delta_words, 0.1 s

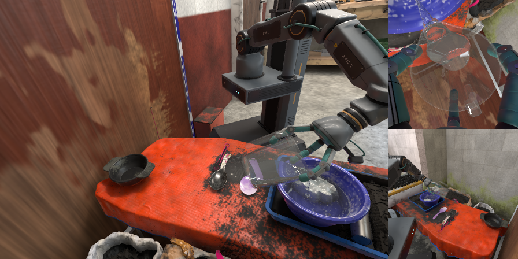R 223 367 373, -78 62 -4, -50 -67 -55, 112, tips 0 -61 147, 57 33 147, -55 34 148. Camera 1024, -7 54 84, 99 12 0

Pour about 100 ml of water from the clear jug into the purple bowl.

R up 1 tipaway 0 close 15t501522500i459480496m537486496
